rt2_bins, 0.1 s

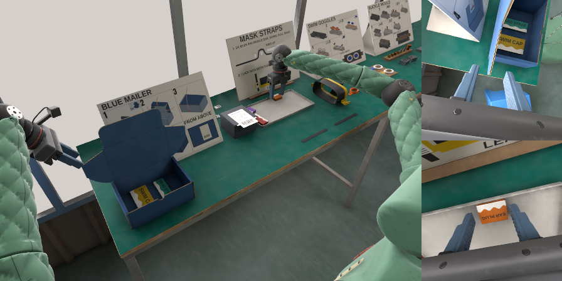R 868 -460 31, -1 0 -100, -12 -99 0, 56. L 800 497 228, -5 -51 -86, -100 10 0, 40. Base. Camera 78 538 782, 62 -45 -64, -61 -79 -4

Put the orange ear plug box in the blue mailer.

0 128 128 127 128 128 128 126 128 128 128 128 128 128 162 128 128 128
